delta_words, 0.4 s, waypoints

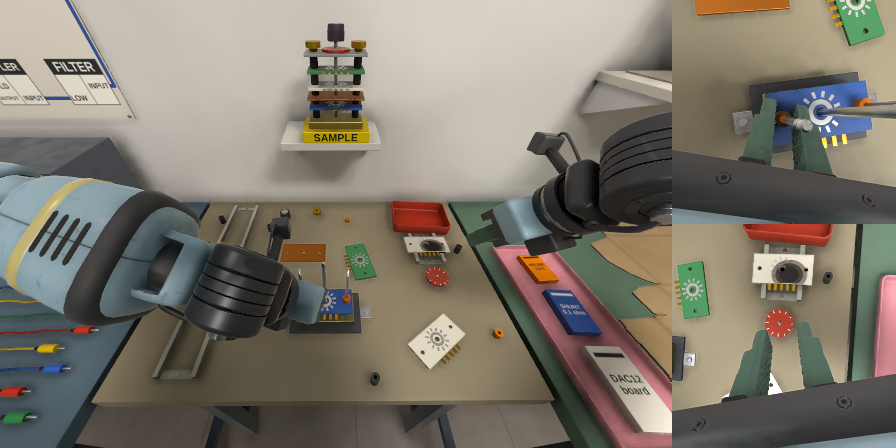R 241 284 275, -13 87 48, 96 -1 27, 24. L -57 379 224, 17 86 47, 94 0 -34, 16. Base. Head 0 43. Camera 442, 0 68 73, 100 0 0

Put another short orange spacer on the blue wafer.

L left 2 up 3 near 5 open 8 B500500500 E500500
